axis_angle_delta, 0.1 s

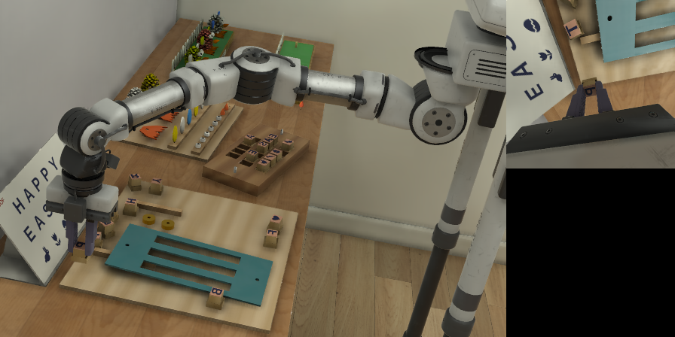R 826 325 880, 0 0 -100, -100 1 0, 20. Base. Camera 466 1363 1661, 7 -88 -48, -98 -15 13

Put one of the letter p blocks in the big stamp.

position: -1.6 -4.7 1.7; rotation: 0.00 0.00 -1.00 1.5; gripper: 1.0
base: 0.0 0.0 0.0
